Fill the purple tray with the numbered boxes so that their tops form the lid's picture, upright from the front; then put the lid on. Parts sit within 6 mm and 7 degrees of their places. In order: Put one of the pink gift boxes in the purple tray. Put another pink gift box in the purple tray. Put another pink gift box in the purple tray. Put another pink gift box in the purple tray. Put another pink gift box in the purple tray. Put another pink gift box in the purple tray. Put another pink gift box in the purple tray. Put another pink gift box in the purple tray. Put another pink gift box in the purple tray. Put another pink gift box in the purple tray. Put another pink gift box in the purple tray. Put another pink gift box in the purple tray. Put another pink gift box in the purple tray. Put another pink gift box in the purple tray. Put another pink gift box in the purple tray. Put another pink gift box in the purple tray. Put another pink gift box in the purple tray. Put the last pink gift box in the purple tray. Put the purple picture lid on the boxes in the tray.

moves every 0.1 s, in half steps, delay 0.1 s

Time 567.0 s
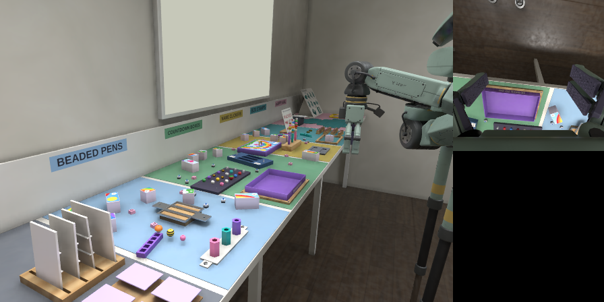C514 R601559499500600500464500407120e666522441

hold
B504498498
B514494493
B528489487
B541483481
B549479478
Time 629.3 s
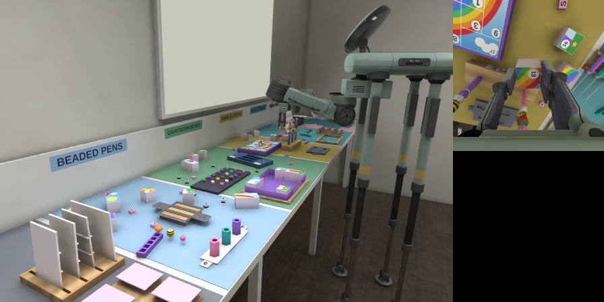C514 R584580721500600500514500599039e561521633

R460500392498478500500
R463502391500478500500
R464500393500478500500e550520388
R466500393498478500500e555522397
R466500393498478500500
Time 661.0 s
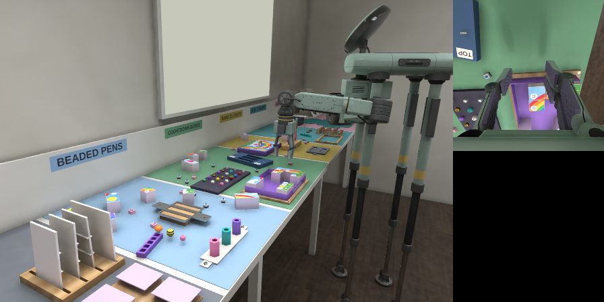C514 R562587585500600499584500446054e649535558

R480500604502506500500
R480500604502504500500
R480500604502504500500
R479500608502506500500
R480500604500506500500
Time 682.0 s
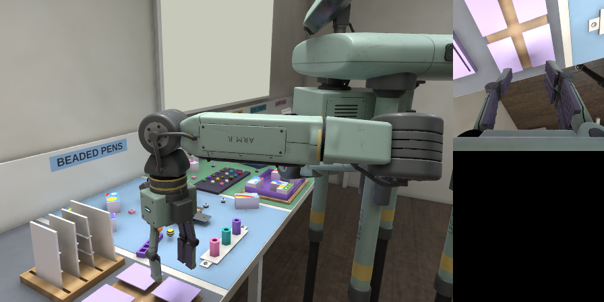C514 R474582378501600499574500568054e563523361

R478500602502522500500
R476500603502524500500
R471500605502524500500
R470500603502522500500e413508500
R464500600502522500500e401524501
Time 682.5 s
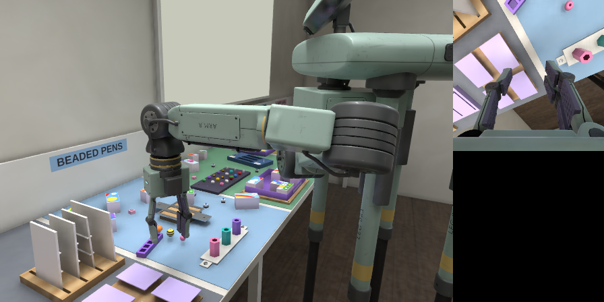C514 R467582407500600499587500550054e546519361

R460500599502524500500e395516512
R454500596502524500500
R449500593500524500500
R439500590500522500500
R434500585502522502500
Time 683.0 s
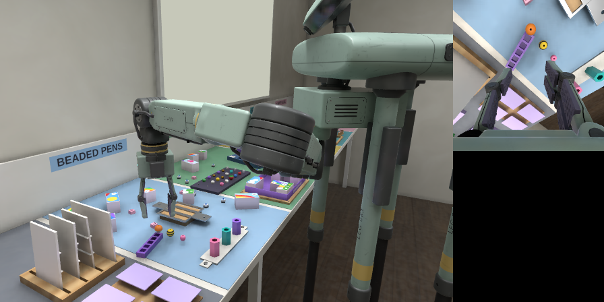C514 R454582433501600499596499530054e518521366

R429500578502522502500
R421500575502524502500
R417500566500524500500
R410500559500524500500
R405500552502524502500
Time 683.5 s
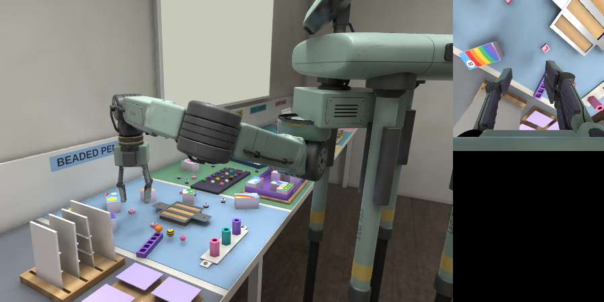C514 R433582454501600500600499508054e491522381

R402500543502522502500
R399500535502522502500
R396500530500524502500
R393502526500524502500
R398506518499524504500e457510580
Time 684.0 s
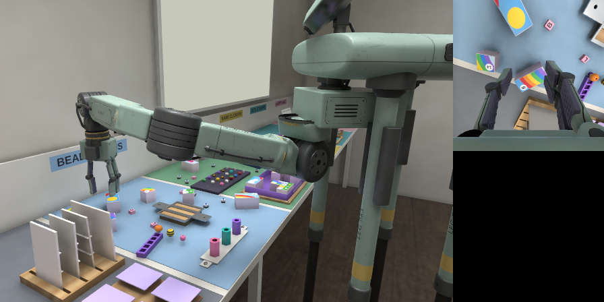C514 R406582465502600500599498486054e473527401

R413520511499522504500e467514568
R432532506500520502500e475526553
R453534501500514502500e482524536
R472524498500508502500
R488510496
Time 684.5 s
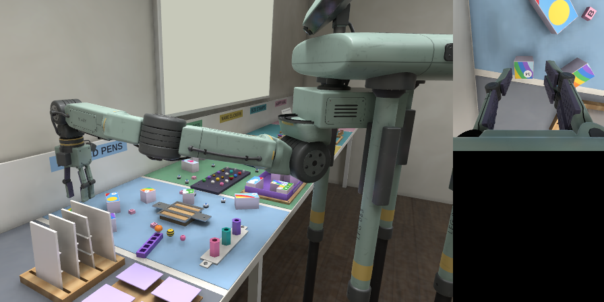C514 R387588468501600500595499469054e463532419

hold
hold
hold
R495512493
R489526490502498502500
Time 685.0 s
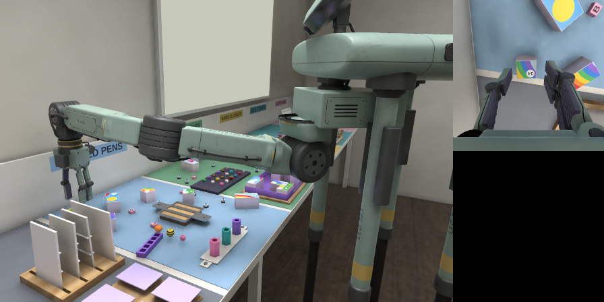C514 R386589467501600500595499468054e463533420

R491536493
R498534498
R502528502
R500516500
R500506500
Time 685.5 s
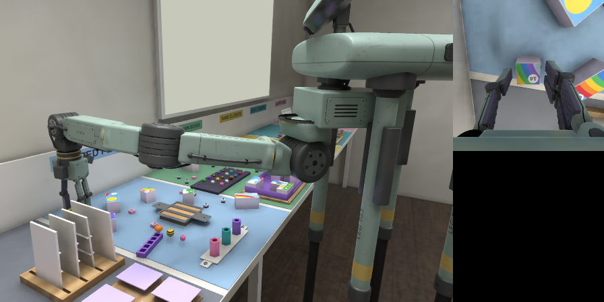C514 R385597466500600500595500469054e463537419

R500502500
R500500500500500500482
hold
hold
hold
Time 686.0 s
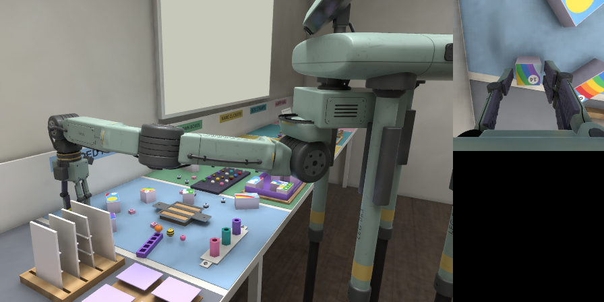C514 R385597466500600500595500469046e462537419

hold
hold
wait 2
R500486500
R500468500
R506444503500502500500
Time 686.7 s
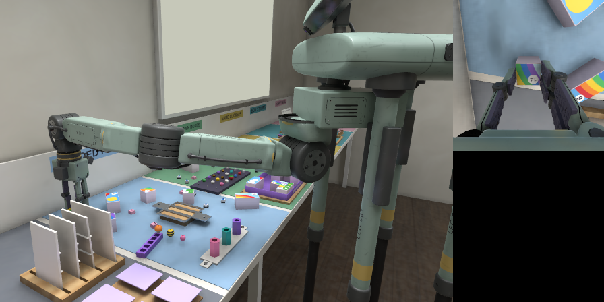C514 R385597466500600500595500469039e463537419

R517428509500506500500
R541428521498516498500
R566440531498526498500
R585466540500528500500
R594488543500528500500
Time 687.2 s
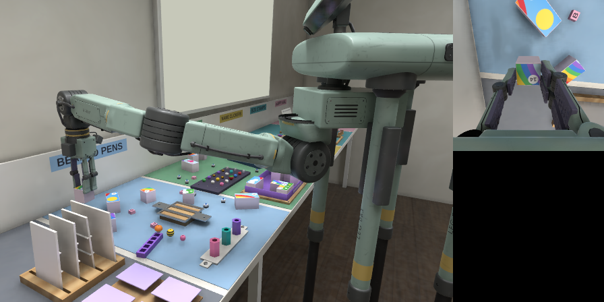C514 R393580470500600500591500458039e465528416

R598500546500528498500
R598502548501526496500
R598502546501526496500
R598500546500526498500
R600500548500526498500
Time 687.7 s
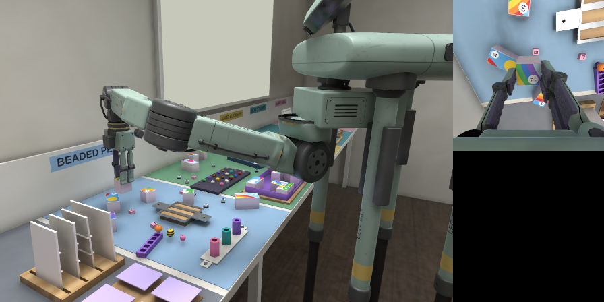C514 R419578483499600500577500437039e470524408

R599500550502526498500
R600502548502528498500
R598500546500528498500
R598500548500526498500
R596500548500526498500
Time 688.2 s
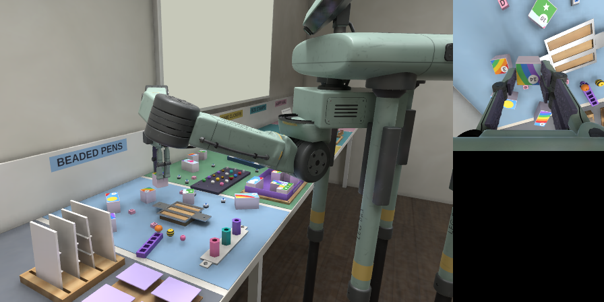C514 R446578496499600500559500419039e471521409

R600502548500528498500
R598500548500526498500
R598500548500526498500
R598500548500528498500e475518557
R596500546500526498500e474524565
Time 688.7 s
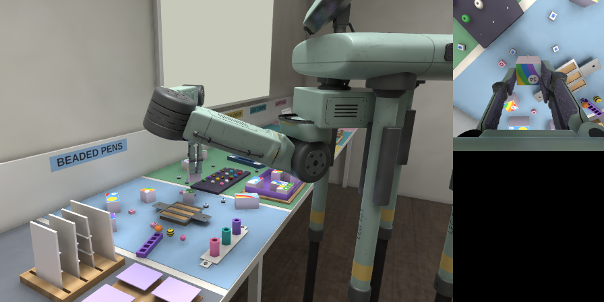C514 R473578509499600500537500407039e468519419

R598500546500526498500
R598500548500526500500
R596500548500526500500
R596500546500526498500
R596500546502526498500
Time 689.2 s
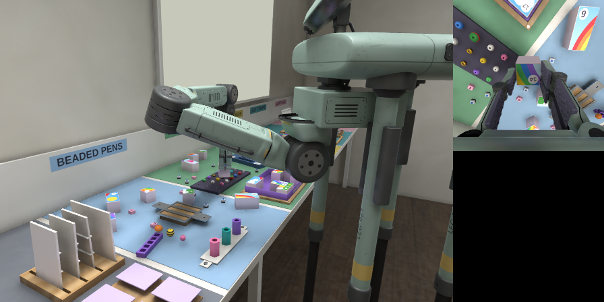C514 R500578522499600499512499401039e463519440

R598500546502526498500e500522603
R598500548500528498500e507528612
R594500547500526498500e520510606
R596500546500526500500
R596500546502526500500
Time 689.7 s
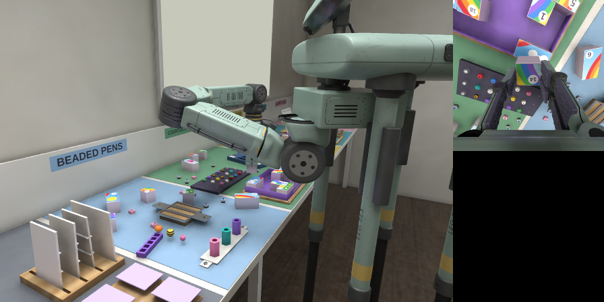C514 R526578535500600499487500401039e465521468

R596500546502526498500
R598498546500528498500
R596500546500530500500
R577506536502526500500
R560514528502524498500
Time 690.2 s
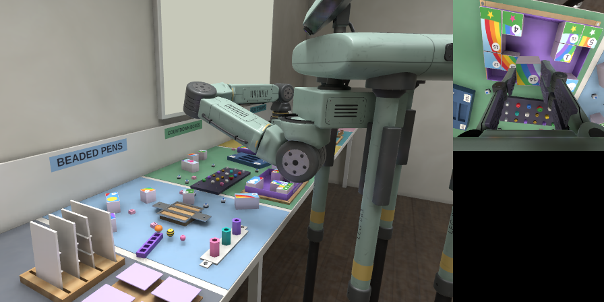C514 R553578547499600499462499408039e479519495

R532520517
R509522506500504498500
R500514500
hold
hold
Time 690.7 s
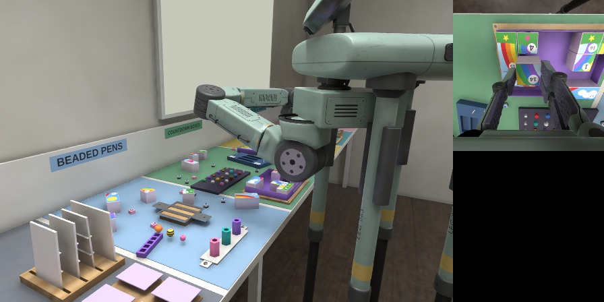C514 R561583551500600500452500412039e484522503

R500506500
R500514500
R500520500
R498522500
R498528500
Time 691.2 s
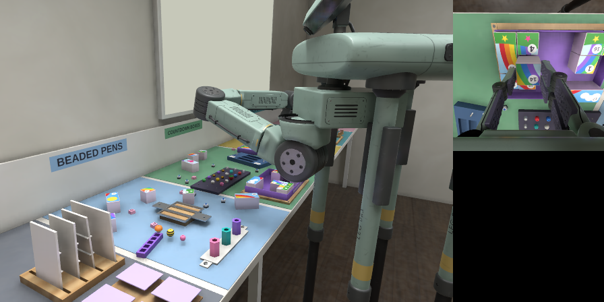C514 R561586551500600500452500412039e484523503

R500532500
R502528500
R504520503
R502512500
R500510500
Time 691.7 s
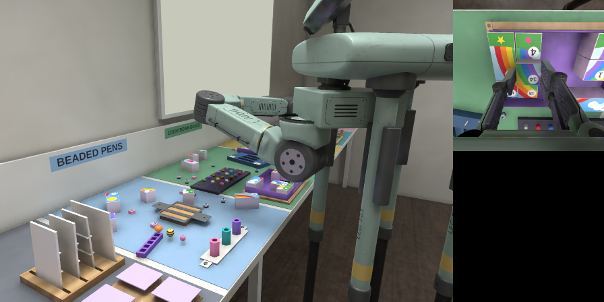C514 R561593552500600500452500412039e484526505

hold
hold
hold
R500500500500500500510
R500500500500500500505
hold
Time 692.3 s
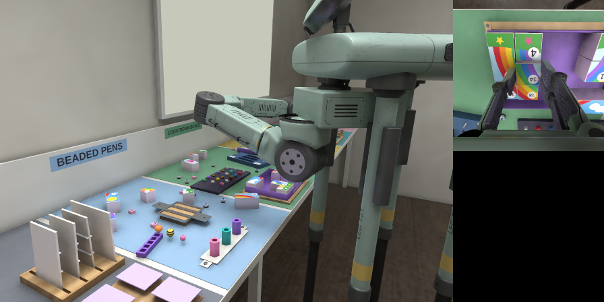C514 R561594552500600500452500412039e484527505

hold
R500492500
R500478500
R481472493500496500500
R451480480500490502500
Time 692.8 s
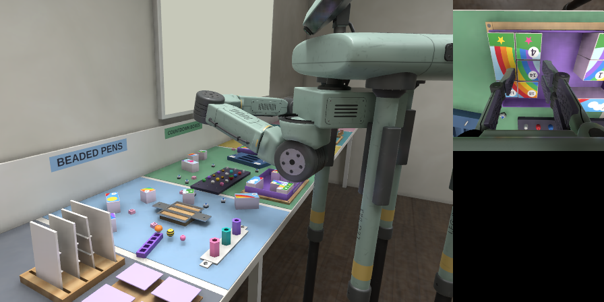C514 R561592552500600500452500412044e484526504

R422488469500484500500
R405496463500482500500
R397500459500484500540
R395500459498484500540
R393500459498484500540
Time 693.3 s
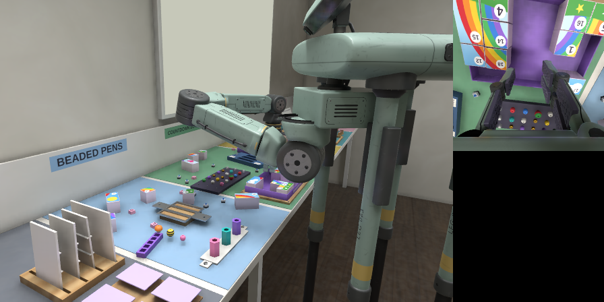C514 R541589543500600501464501407044e471525485

R395500457500484502540
R395500459500484502539
R395500459498484502500
R397500459498484500500
R397500459500484500500
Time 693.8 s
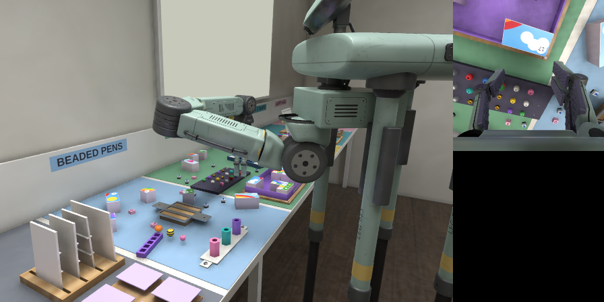C514 R512588532500600500479500402081e461528456

R397500459500484502500
R393500459500484502500
R397500461500486502500
R397500461498484502500
R397500461498484502500
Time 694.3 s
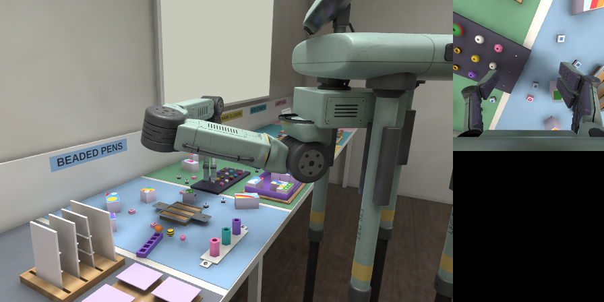C514 R483588520500600501493501400094e461531432

R395500459500484502500
R397502459500484500500
R395500459500484500500
R395500459500484502500
R397500459500484502500
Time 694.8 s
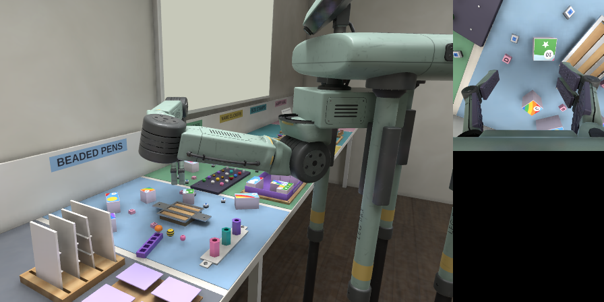C514 R455588509501600500508500400094e463534419

R395500459500484502500
R395500461500484502500
R397500461500484502500
R399500462500484502500
R403502462500484502500
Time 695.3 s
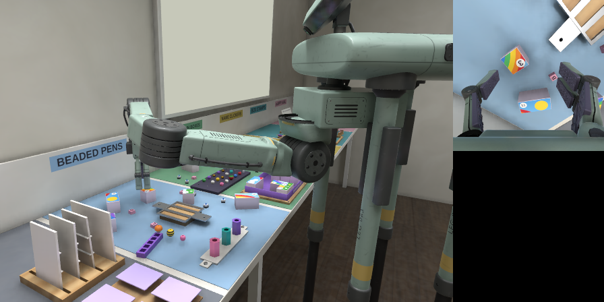C514 R426588497501600500523500403094e464535416

R416504469500486502500
R435504478500488502500
R457506487500490502500
R477506494500494502500
hold
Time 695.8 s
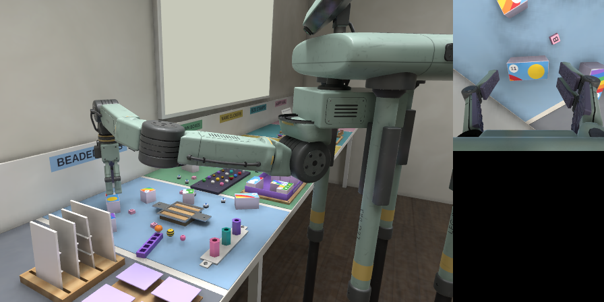C514 R406590489501600500535500406094e462536419

hold
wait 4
R500500502
hold
hold
hold
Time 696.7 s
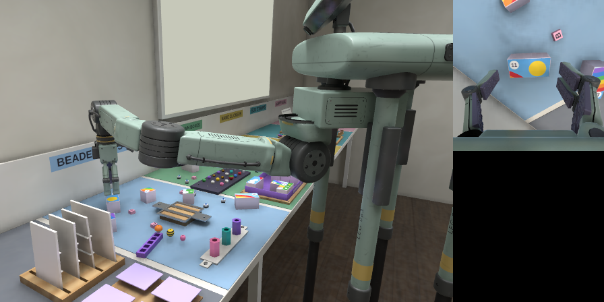C514 R405590489500600500536500407094e462537420

R504514501500496500500
R506528501500492500500
R504536501500494500500
R500536500
R500528500
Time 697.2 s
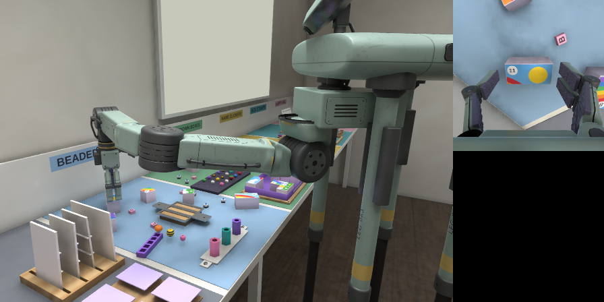C514 R405596489500600500540500408094e462539419

R500518500
hold
hold
R500500500500500500482
hold
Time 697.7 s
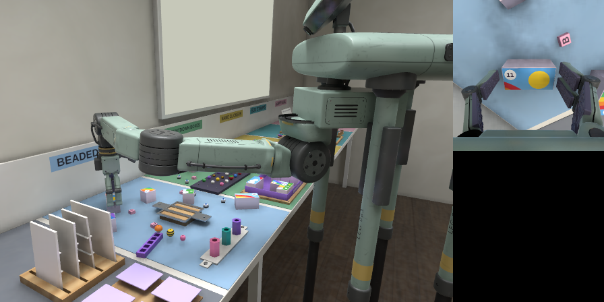C514 R405599489500600500540500408094e462541419

hold
hold
hold
hold
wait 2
R500486500
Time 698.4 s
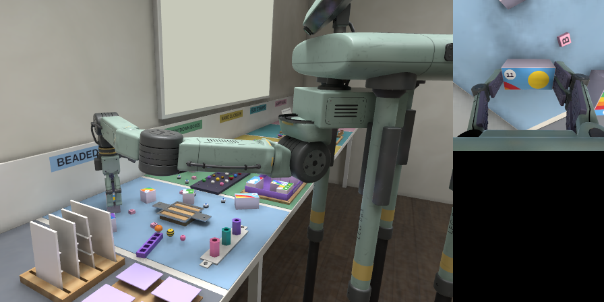C514 R405599489500600500540500408078e462541419

R502468500500498500500
R506442503500496500500
R513428508500490500500
R532430517500480500500
R550444528500470500500
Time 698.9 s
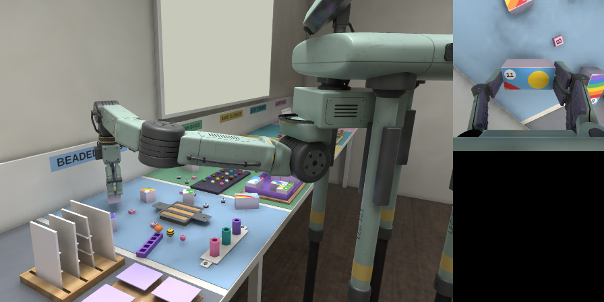C514 R407588490500600500543500410078e463535419

R565468535500466500500
R576488542500464500500
R582500545500462498500e502494500
R584500546500462498500e499494508
R588500546500464498500
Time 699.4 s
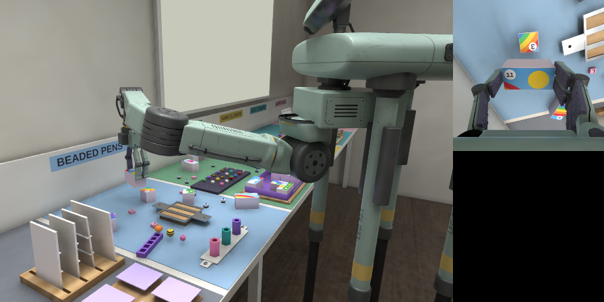C514 R425580500499600500569501428078e464529419

R586500546500464500500
R584500546500462500500
R584500546500462498500
R584500546500464498500
R586500546500464498500
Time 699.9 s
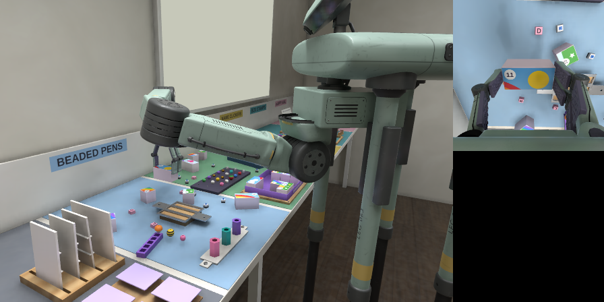C514 R448580513499600500590501456078e464524424

R586500546500464498500
R586500548502462498500
R582500545500462500500e492506549
R584500546500464500500e491510555
R584502546500464498500e497500558
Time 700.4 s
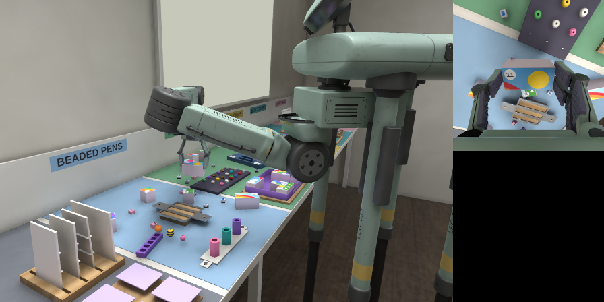C514 R471580526499600500599501490078e463520436

R586498546500462498500e494510564
R586500546500462500500e497510568
R586500546502464500500
R582500545502464500500e509498570
R582498545500464498500e508512576
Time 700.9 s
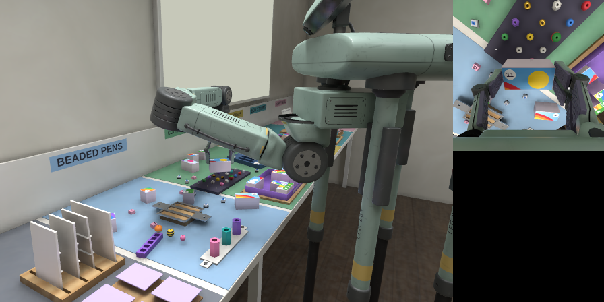C514 R495580538500600500597500524078e463520454

R586500548500462498500e516502579
R584500546500462500500e525486575
R584500544500464500500e526498577
R586500546500464500500e527514583
R582500545502464498500e534506578
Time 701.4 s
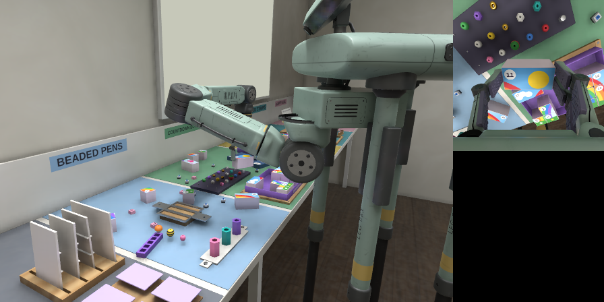C514 R518580551500600499583501556078e468520476

R584500546502462498500e543488572
R577500540500464500500e542496567
R571500538500464500500e536518564
R558506531502468500500e530518551
R539512522502474500500e523510534
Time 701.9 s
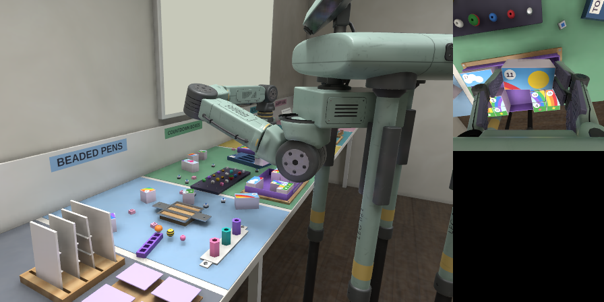C514 R539580563500600499559501581078e479522496

R520518511
R508524503500496498500
R500516500
hold
hold
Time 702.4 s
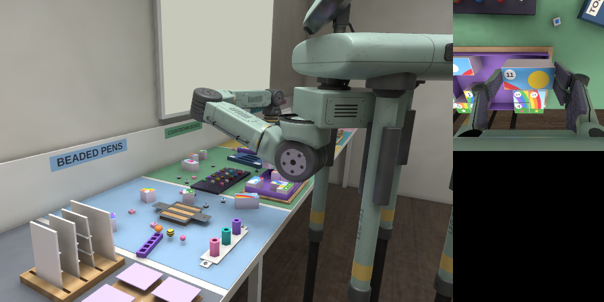C514 R545585566500600500549500587078e482524501

hold
R502506500
R502512500
R502518500
R500518500
